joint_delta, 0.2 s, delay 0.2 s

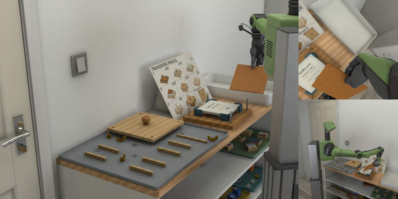R joints 72 -8 31 -113 40, 625 -56 227, -63 34 -70, 57 -41 -71, 0, tips 14 38 124, 23 52 124, 7 54 125, -10 43 56. Torso joints 783. Base. Camera -1401 647 766, 95 -9 -31, -11 -99 -2

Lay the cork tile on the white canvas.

R496500508496500499t502522490i499493497m499493497r500500500 B500500602
